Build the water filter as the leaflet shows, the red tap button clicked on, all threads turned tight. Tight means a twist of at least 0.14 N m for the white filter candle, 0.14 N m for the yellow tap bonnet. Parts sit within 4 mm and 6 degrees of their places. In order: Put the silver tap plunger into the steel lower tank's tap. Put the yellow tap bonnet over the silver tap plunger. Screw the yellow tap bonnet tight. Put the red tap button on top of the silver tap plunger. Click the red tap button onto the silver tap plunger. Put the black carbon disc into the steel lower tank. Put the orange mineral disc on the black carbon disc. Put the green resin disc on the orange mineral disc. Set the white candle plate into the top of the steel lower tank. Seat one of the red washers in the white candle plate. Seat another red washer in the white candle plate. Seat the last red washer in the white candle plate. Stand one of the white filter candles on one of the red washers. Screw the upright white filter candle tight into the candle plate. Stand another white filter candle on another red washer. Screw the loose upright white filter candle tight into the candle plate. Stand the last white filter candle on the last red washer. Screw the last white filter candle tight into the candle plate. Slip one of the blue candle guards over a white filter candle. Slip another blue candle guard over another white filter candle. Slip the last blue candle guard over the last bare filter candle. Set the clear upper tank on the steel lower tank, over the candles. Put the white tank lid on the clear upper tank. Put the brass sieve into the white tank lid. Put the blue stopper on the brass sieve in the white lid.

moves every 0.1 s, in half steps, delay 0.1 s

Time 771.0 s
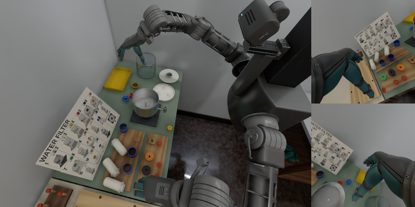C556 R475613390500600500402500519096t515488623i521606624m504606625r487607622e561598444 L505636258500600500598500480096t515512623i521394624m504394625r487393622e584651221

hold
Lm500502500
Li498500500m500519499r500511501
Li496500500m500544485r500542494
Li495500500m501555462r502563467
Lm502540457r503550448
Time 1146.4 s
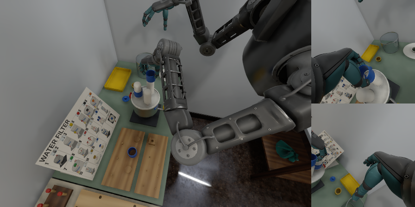C556 R503597442476597496404475484096t515488623i521606624m504606625r487607622e589629451 L499630386502600500574499432046t515484624i522424625m504423625r488428622e529605282

hold
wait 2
L498498499
hold
hold
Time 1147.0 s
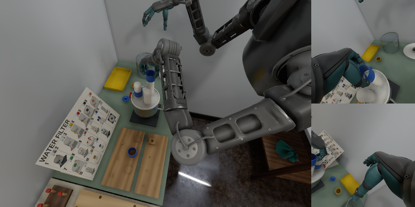C556 R502597442476597496404475484096t515488623i521606624m504606625r487607622e589629451 L499629386502600500574499432046t515484624i522424625m504423625r488428622e529605282

Lt501488498i499506499
hold
L501502503
L502506505
L504514506497500501500
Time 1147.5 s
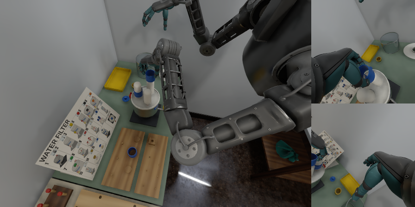C556 R502597442476597496404475484096t515488623i521606624m504606625r487607622e589629451 L499629386502600500574499432046t515484624i521423625m504423625r488428622e529605282

L504522501
L502526501
L500524500
L500530500
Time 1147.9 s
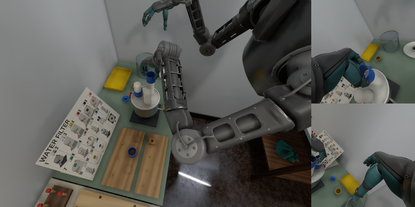C556 R503597442476597496404475484096t515488623i521606624m504606625r487607622e589629451 L499634386501600499574498433046t515484624i521423625m504423625r488428622e530606282

L500548500
L501564498
L503570499
L503568499
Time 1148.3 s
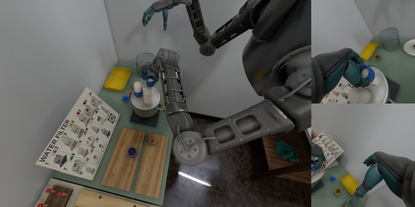C556 R502597442476597496404475484096t515488623i521606624m504606625r487607622e589629451 L499642387501600499574499433046t515483624i521423625m504422625r488428622e533609281

L501570498e515516495
L501558498
L501536498
L501516498
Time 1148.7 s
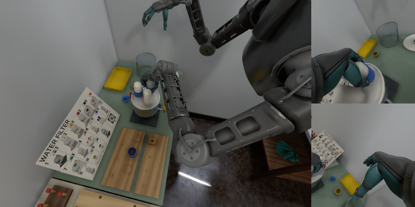C556 R502597442476597496404475484096t515488623i521606624m504606625r487607622e589629451 L499655387501600499574499432046t515483624i521423625m504422625r488428622e536613281

hold
Lt499489499
hold
hold
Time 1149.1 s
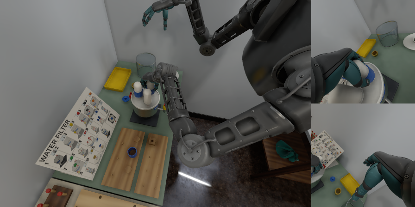C556 R502597442476597496404475484096t515488623i521606624m504606625r487607622e589629451 L499657387501600500574499432046t515483624i521423625m504422625r488428622e536613281

L499502504
L497502507
hold
Lt501491499i500505500m501503500
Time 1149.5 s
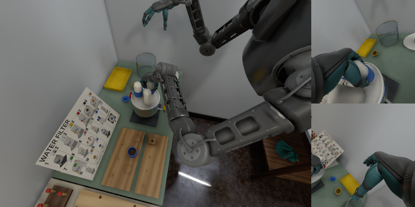C556 R502597442476597496404475484096t515488623i521606624m504606625r487607622e589629451 L499657387501600499574498433046t514484624i521423625m504422625r488428622e536613282

Lt501497500i500501500m500501500
Lt500501500i500499500m500499500r500499500
Lt500503500i500497500m500497500r500496500
Lt500505500i500495500m500495500r500494500
Lt501507500i500493500m500494500r500489500
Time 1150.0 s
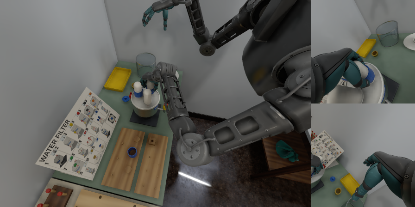C556 R502597442476597496404475484096t515488623i521606624m504606625r487607622e589629451 L499657387501600499574498433050t514486625i521421625m504420625r488425622e536613282

Lt501504500i500496500m500496500r500491500
hold
hold
hold
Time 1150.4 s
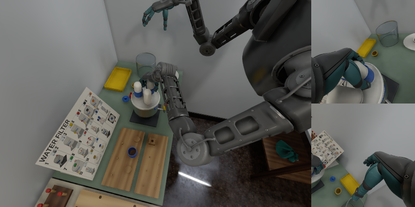C556 R502597442476597496404475484096t515488623i521606624m504606625r487607622e589629451 L499657387501600499574499433060t514491625i521416625m504416625r488416622e536613282

L500474500
L500448500
L497420501
L498408499
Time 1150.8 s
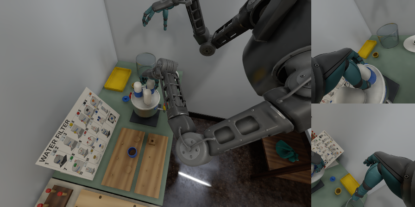C556 R502597442476597496404475484096t515488623i521606624m504606625r487607622e589629451 L499648387501600499574499433060t514491625i521416625m504416625r488416622e534611282

L496406488500498500500e474466496
L490420470500494500500t501502500i500498500m500498500r500498500
L481448443500490500500
L474476419501488498500r500498500
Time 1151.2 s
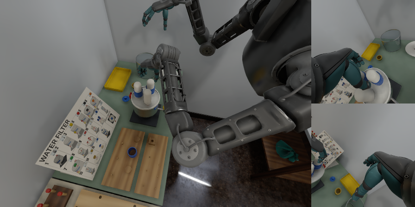C556 R502597442476597496404475484096t515488623i521606624m504606625r487607622e589629451 L497632382501600500576499435063t515492625i521415625m504414625r488414622e530605278

L471506403499488497500
L469522398498488499500
L468534401500486500500
L468542401500486500500
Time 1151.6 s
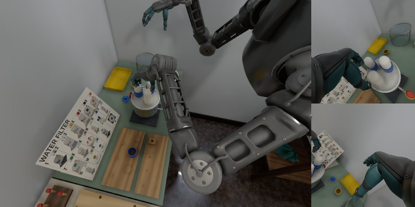C556 R502597442476597496404475484096t515488623i521606624m504606625r487607622e589629451 L491634364502600499581498442064t515493625i521414625m504414625r488413622e535604266

L469550404500486500500e541482428
L472554407499486502500
L472560412499484502500
L474564413500484500500
